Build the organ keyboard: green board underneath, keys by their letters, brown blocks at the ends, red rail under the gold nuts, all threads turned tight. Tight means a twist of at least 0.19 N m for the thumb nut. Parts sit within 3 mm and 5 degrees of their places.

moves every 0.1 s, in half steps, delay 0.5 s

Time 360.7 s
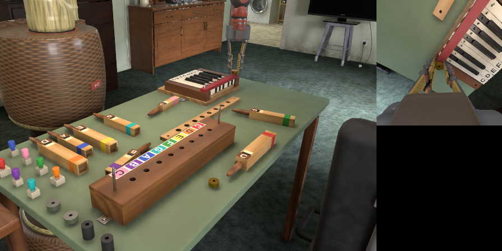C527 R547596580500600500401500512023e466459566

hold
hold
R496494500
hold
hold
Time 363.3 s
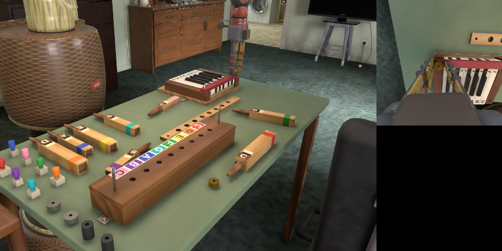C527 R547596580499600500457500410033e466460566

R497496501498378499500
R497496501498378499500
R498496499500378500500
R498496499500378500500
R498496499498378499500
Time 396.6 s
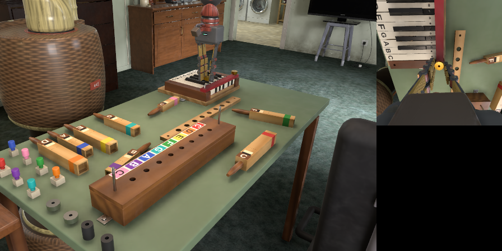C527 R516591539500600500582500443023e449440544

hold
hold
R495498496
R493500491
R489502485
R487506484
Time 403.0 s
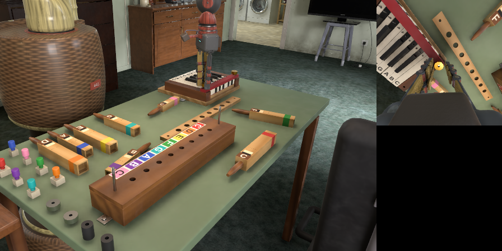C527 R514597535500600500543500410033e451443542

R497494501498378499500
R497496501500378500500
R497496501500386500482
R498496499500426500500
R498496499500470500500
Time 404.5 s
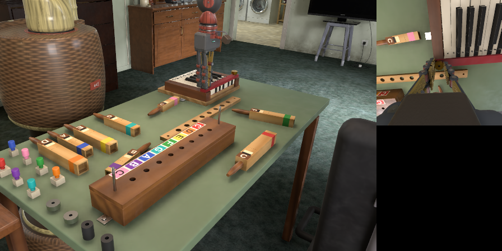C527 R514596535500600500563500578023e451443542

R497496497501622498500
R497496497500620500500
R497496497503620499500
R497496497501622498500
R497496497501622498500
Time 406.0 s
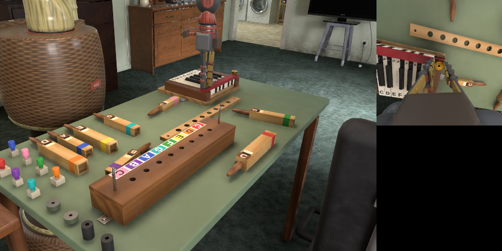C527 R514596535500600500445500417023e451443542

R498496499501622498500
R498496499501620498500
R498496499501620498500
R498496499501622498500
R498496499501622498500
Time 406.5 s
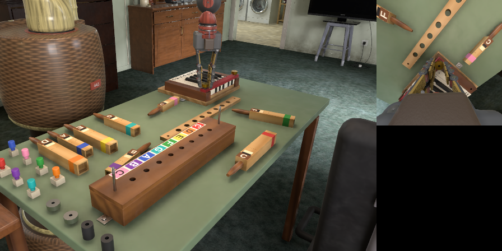C527 R514597536500600500400500508023e451443542

R498496499501614498510
R498496499500574500500
R498496499500532500500
hold
hold
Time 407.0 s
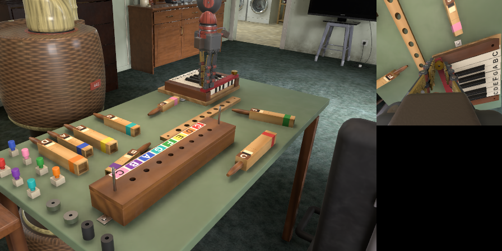C527 R514597536500600500457500590023e451443542

hold
R496498498500492500500
R496498498500452500500
R496496500500410500500
R497496501500384500500
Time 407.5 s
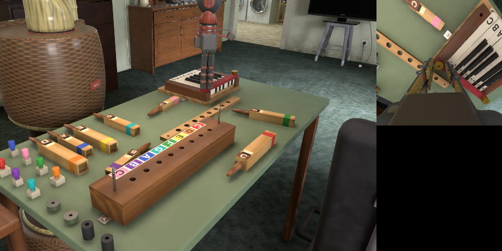C527 R514596536500600500490500599033e451443543

R496496500500380500500
R496496498500378500500
R494496498500378500500
R496496498500378500500
R494498498497378501500
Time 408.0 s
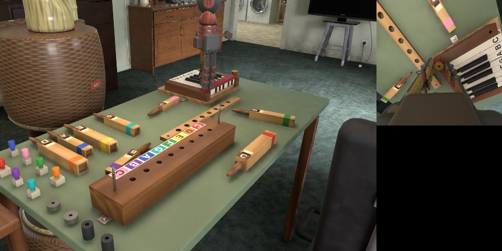C527 R514597536500600500442500582033e451443543

R496496498497378501500
R496498498500378500500
R497496497500380500500
R495498496500380500500
R497496497498378499500
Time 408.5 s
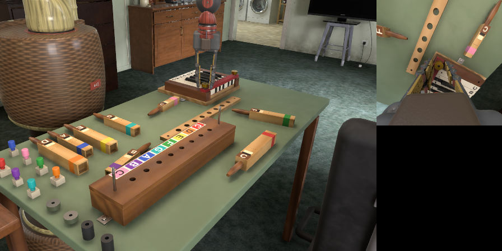C527 R514597535500600500401500489033e450443542

R499496497497378501500
R499496497497378501500
R499496497499378502500
R499496497500378500500
R501496498500380500500
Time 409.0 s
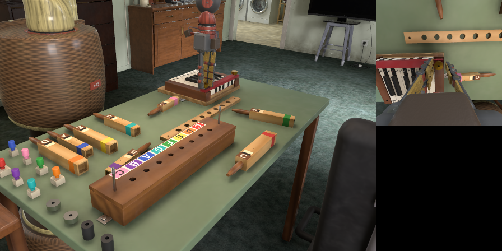C527 R514597535500600500460500408033e450443542

R500496500500380500500
R500496500500378500500
R500496500498378499500
R498498499498378499500
R498496499498378499500
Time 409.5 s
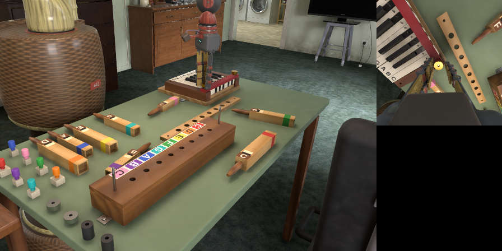C527 R514597535500600500560500420033e451443542

R500496500500378500500
R500496500500380500500
R497498501500386500482
R497496501500426500500
R497496501500468500500
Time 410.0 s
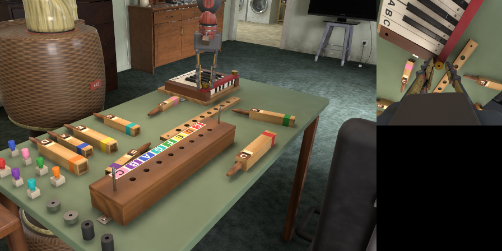C527 R514597535500600500599500514033e451443542

R498496499
hold
hold
hold
hold
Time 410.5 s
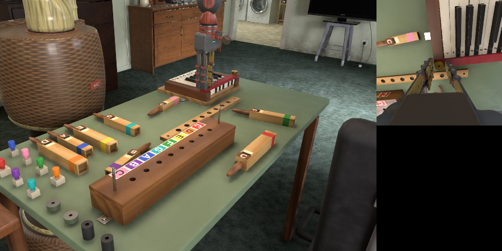C527 R515597535500600500563500577033e451443542

hold
hold
R498496499500548500490
R499496497500594500500
R497496497501620498500
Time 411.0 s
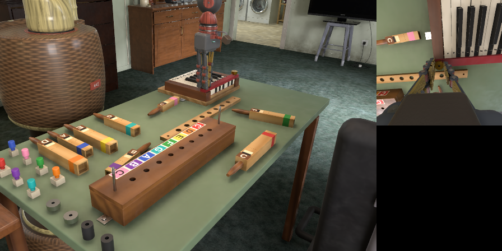C527 R514597535500600500562500578023e451443542

R497496497501622498500
R497496497501622498500
R497496497501622498500
R497496497501622498500
R497496497501622498500
R497496497501622498500
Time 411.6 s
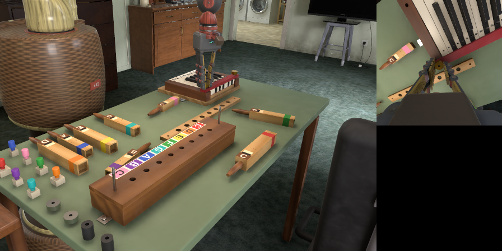C527 R514597535500600500596500527023e451443542

R497496497501622498500
R497496497501622498500
R496496498501622498500
R496496498501622498500
R496496498501622498500
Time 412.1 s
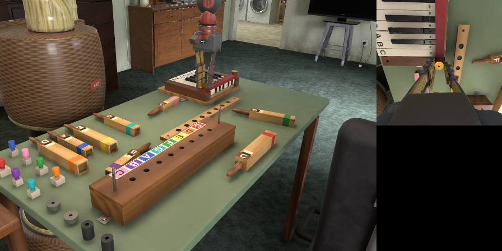C527 R514597535500600500578500437023e451443542

R497496497501622498500
R497496497503622499500
R497496497503622499500
R496496498501622498500
R496496498501622498500
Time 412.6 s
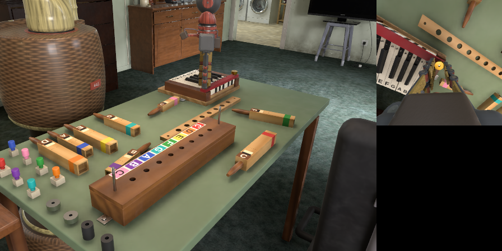C527 R514597535500600500473500404023e451443542

R496496498501620498500
R496496498500622500500
R496496498500622500500
R497496497500622500500
R497496497500622500500
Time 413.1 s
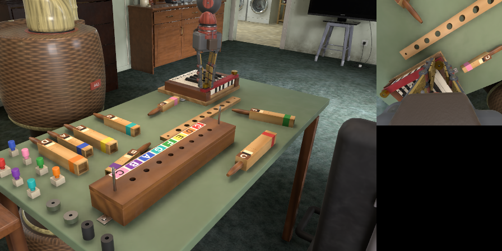C527 R514597536500600500403500476023e451443542

R497496497500622500500
R496496498501614498510
R496496498501574498500
R496496498500532500500
hold
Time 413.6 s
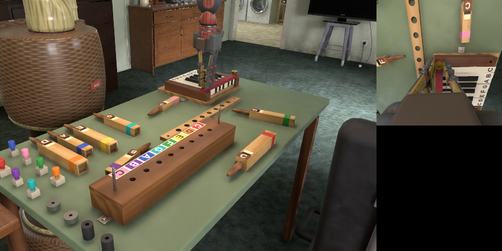C527 R514597536500600500431500573023e451443542

hold
hold
R498496499500490500500
R498498499500452500500
R497498501500410500500
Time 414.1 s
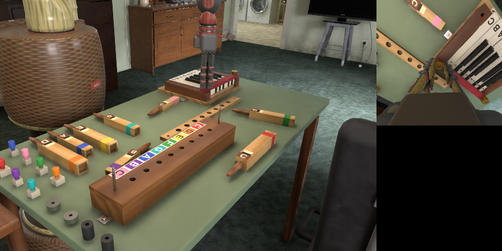C527 R514597535500600500490500600025e451443542

R496496500500384500500
R496496500500378500500
R496496498500378500500
R494498498500378500500
R494496498500378500500
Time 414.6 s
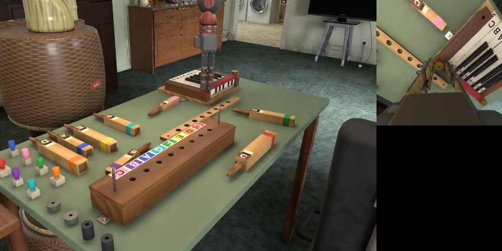C527 R514597535500600500470500595033e451443542

R494496498498380499500
R496496498498380499500
R496496498499378502500
R497496497499378502500
R499498497500378500500
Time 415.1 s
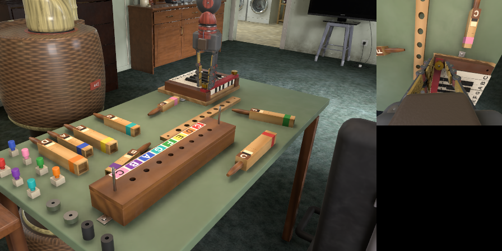C527 R514597536500600500405500531033e451443542

R497498497498378499500
R497496497498378499500
R499496497498380499500
R499496497500380500500
R499496497499378502500
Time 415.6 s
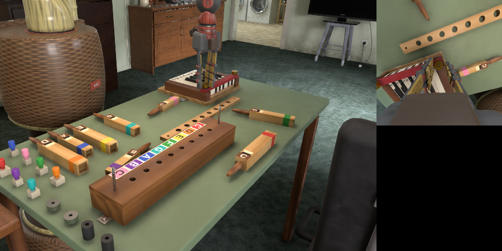C527 R514597535500600500434500425033e451443542

R501496498497378501500
R500496500498378499500
R500496500500378500500
R498496499500378500500
R500498500500380500500
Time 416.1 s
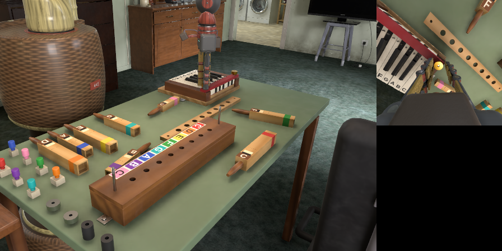C527 R514597535500600500522500402033e451443542

R498498499498380499500
R499496502498378499500
R497496501498378499500
R497496501500386500482
R498496499500426500500
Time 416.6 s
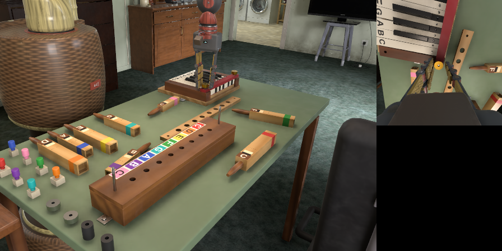C527 R514597535500600500596500472033e451443542

R498496499500468500500
hold
hold
hold
hold
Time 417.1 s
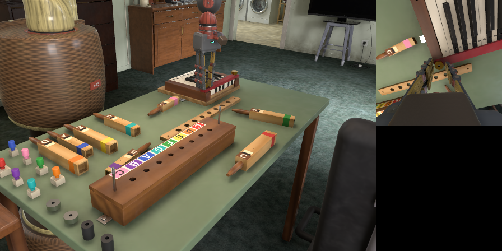C527 R514597535500600500573500569033e451443542

hold
hold
hold
hold
hold
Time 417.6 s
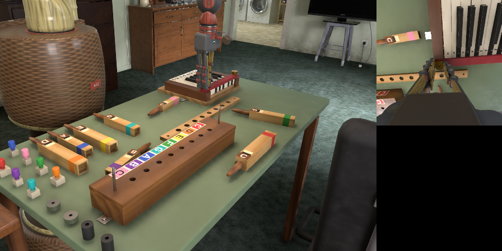C527 R515597535500600500563500578023e451443542

R497496501
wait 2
R496496500500548500500
R496498500500594500500
R496498498502620501500
R496496498503622499500
R496496498503624499500
R496496500501622498500
R496496500501622498500
R496496500503622499500
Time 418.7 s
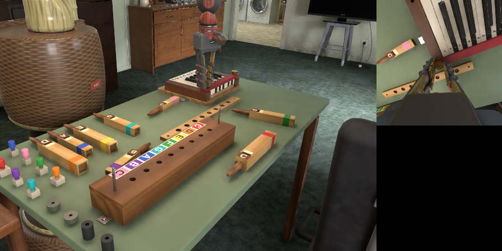C527 R514597535500600500593500538023e451443542

R496496498503622499500
R496496498503620499500
R498496499502620501500
R498496499502622501500
R498496499501622498500
